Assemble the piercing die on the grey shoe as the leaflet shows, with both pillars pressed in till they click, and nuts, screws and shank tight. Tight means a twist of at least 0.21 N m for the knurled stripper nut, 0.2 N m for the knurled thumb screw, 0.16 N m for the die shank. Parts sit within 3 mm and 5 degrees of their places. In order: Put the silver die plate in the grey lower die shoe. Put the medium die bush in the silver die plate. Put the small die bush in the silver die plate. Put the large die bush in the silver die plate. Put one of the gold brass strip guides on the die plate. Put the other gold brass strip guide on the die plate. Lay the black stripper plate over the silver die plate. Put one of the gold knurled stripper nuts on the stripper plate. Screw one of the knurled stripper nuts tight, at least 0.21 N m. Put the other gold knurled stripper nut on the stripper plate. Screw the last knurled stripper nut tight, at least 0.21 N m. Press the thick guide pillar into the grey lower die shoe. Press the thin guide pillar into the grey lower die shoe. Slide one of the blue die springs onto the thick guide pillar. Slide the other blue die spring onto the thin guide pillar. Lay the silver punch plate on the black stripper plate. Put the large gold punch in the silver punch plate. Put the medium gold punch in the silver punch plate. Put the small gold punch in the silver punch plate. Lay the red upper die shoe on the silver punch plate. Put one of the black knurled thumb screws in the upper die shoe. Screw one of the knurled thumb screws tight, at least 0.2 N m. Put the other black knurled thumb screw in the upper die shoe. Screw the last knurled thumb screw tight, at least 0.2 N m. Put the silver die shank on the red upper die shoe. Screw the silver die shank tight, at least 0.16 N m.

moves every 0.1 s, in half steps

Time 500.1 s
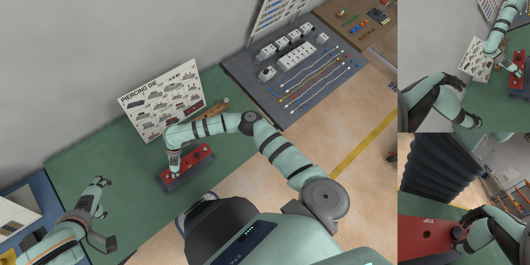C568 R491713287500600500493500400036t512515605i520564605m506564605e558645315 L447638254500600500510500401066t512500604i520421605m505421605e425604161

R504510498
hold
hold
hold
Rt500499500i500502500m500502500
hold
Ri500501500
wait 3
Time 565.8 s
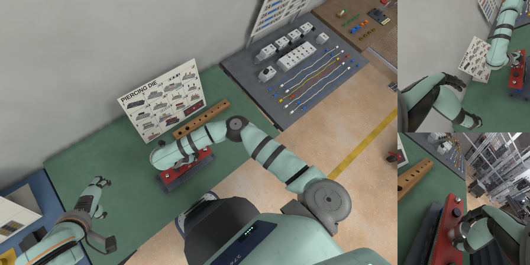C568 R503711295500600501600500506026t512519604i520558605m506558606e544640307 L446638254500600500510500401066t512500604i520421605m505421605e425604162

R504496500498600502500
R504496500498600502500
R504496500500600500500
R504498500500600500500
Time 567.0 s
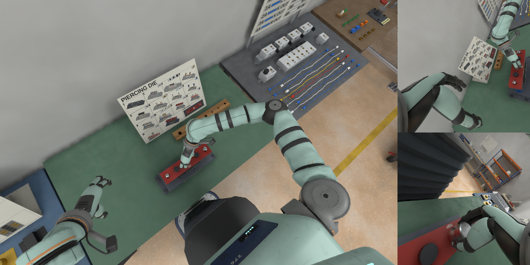C568 R504710295501600501451501413029t513518605i521559606m506560606e579639323 L447638254500600500510500401066t512500604i520421605m505421605e425604161

R502498500498442502500t500498500i500502500m500502500
R500500500498408500500t500497500i500502500
R500498500500400500500t500496500i500504500m500503500e416502475
R502496498502400500500
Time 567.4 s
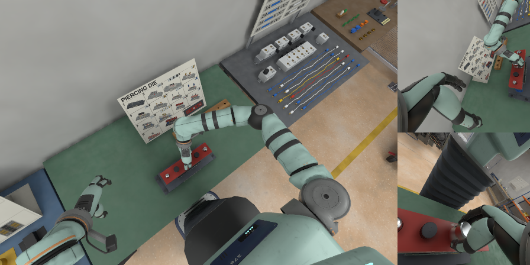C568 R503711295499600500516500401034t513515605i521562606m506562606e567642319 L446638254500600500510500401066t512500604i520421605m505421605e425604162

R502496498502400500500
R504496498502400500500m500502499
R504496498502400500500m500501499
R504496498502400500500e442488468
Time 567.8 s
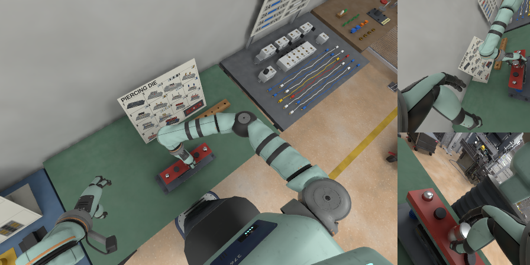C568 R503711295499600499579500439037t513514605i521564606m506564605e552641312 L447638254500600500510500401066t512500604i520421605m505421605e425604161

R502496500504400500500i499500500
R502498500504400498500t500501500
R504498500502400498500t500503500i500496500m500497500
R504498500502400500500t500505500i500494500m500495500
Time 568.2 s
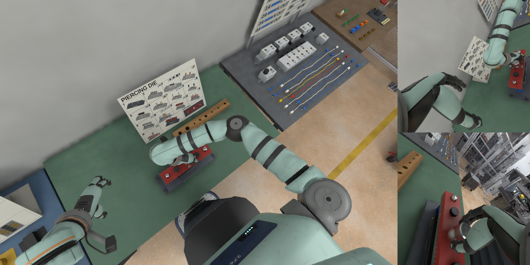C568 R503711295500600499599500510034t513515605i520562606m506563605e545640308 L446638254500600500510500401066t512500604i520421605m505421605e425604162

R504498498502406502500t500505500i500494500m500495500
R504496500502442500500t500505500i500494500m500495500
Rt500502500i500499500m500495500
Rt500500499m500495500
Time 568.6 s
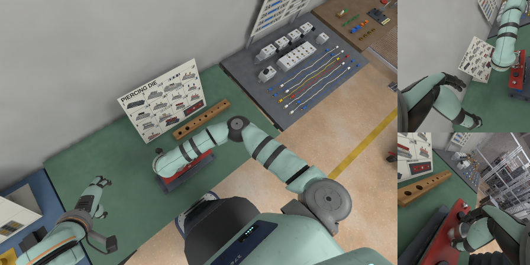C568 R503711295500600500590500544028t513517605i520558606m505558606e546641308 L447638254500600500510500401066t512500604i520421605m505421605e425604162

Rt500504499i500497499m500499499
Rt500508499i499494499m500498499
Rt500506499i500496499m500499499
R502498498500524502500t500508499i499496499m500497499
R504498498500566502500i499495499
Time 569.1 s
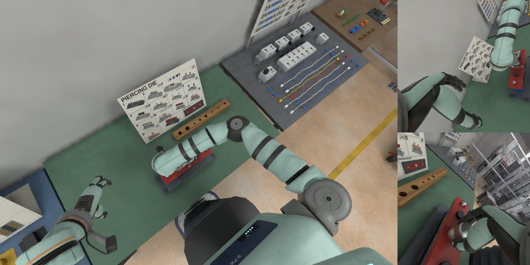C568 R503711295500600500595500531026t512519604i520557605m506558605e545641308 L447638254500600500510500401066t512500604i520421605m505421605e425604162

R504498500500594500500t501508499m500496499
R502496500500604500500t502509498
R502496498500604502500t504510498i499495499
R502496498498604502500t505510498m499495498
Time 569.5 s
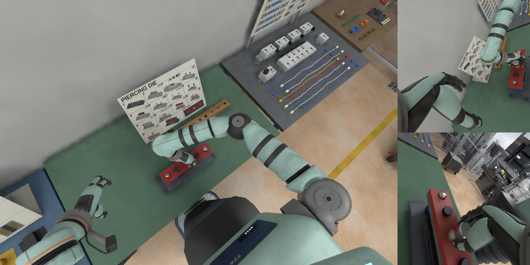C568 R503711295500600501589501455025t511520604i521557606m506559606e546639309 L446638254500600500510500401066t512500604i520421605m505421605e425604162

R504496500498604502500i499493498m499494498
R504498500498604500500
R504498500500604500500t506510498
R502498500500604502500
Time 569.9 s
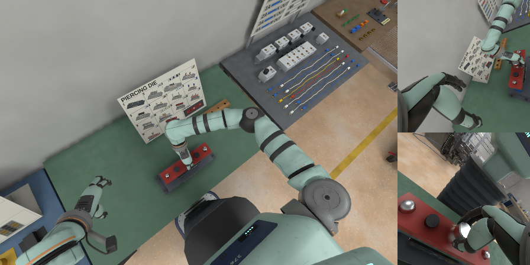C568 R503711295501600501530501405025t511519604i521557605m505557605e558641316 L447638254500600500510500401066t512500604i520421605m505421605e425604161

R504498502498604502500e586504533
R504498502498604502500
R504498500500580502500
R504496500500538502500
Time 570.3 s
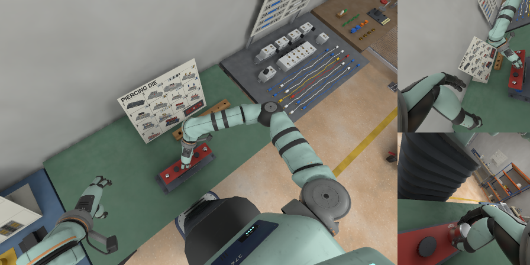C568 R504711295500600501466501406025t512520604i521556605m505559605e575641322 L447638254500600500510500401066t512500604i520421605m505421605e425604161

hold
R500498502500500502500
hold
hold
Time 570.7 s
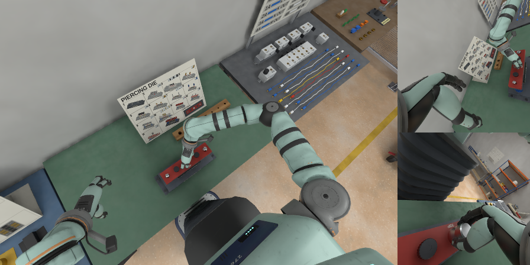C568 R503711295500600500464500407025t513520604i521556605m505559606e577641322 L447638254500600500510500401066t512500604i520421605m505421605e425604162

R502498500500500500500
hold
hold
hold
R502498500500500500500
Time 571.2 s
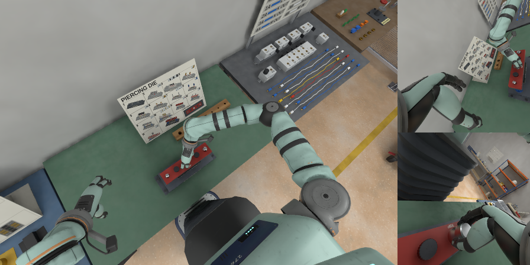C568 R504711295501600499463499407025t513520604i521556605m505559606e577641322 L447638254500600500510500401066t512500604i520421605m505421605e425604162

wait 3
Rt503507499i498496499m500495498
Rt501502500i499499500m500498500
Rt500499500i500501500m500501500
Rt500499500i500501500m500502500
Rt500498500i500501500m500502500
Rt500497500i500502500m500502500
